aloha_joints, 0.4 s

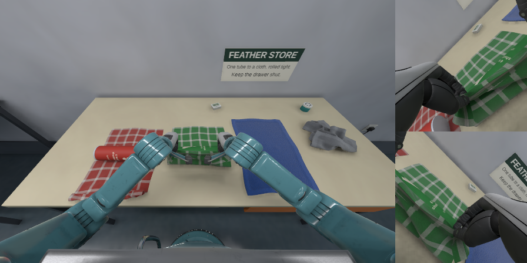R joints 33 21 -48 127 3 -101 52, 436 -96 911, 6 0 -100, 100 0 6, 0, tips 15 45 122, 20 56 125, 4 53 124. L joints 28 16 -43 126 -2 -102 45, 436 95 911, 6 1 -100, -100 0 -6, 0, tips 17 -46 122, 19 -57 125, 5 -52 123. Torso joints 319. Base. Head 0 49. Camera 142 0 1372, 66 0 -75, 0 -100 0
[0.488, 0.285, -0.752, 2.207, -0.036, -1.773, 0.784, 0.00, 0.017, -0.046, 0.122, 0.019, -0.057, 0.125, 0.005, -0.052, 0.123, 0.576, 0.374, -0.846, 2.210, 0.052, -1.765, 0.910, 0.00, 0.015, 0.045, 0.122, 0.020, 0.056, 0.125, 0.004, 0.053, 0.124, 0.319, 0.000, 0.000, 0.000, 0.002, 0.851]

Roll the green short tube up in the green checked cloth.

[0.556, 0.255, -0.709, 2.063, 0.021, -1.712, 0.747, 0.00, 0.019, -0.071, 0.109, 0.020, -0.037, 0.115, 0.005, -0.045, 0.120, 0.636, 0.342, -0.806, 2.065, 0.108, -1.697, 0.865, 0.00, 0.019, 0.069, 0.109, 0.020, 0.037, 0.116, 0.004, 0.047, 0.120, 0.319, 0.000, 0.000, 0.000, 0.003, 0.851]
